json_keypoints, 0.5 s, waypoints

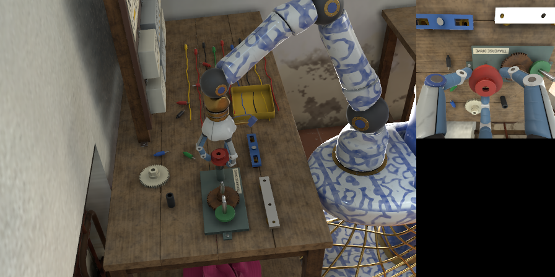R 474 -13 108, 0 0 -100, 59 81 0, 56, tips 0 -36 146, 31 18 146, -31 17 146. Base. Camera 605 931 1037, -8 -74 -67, -98 18 -8
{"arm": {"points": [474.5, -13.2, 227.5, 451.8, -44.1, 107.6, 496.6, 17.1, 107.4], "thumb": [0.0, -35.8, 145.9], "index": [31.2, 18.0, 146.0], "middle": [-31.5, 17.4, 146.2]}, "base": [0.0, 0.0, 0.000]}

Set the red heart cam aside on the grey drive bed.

{"arm": {"points": [475.1, -12.9, 216.6, 457.9, -38.1, 96.6, 493.9, 11.0, 96.5], "thumb": [0.0, -26.8, 143.4], "index": [17.7, 10.8, 141.6], "middle": [-17.5, 10.6, 141.6]}, "base": [-0.1, 0.1, 0.000]}
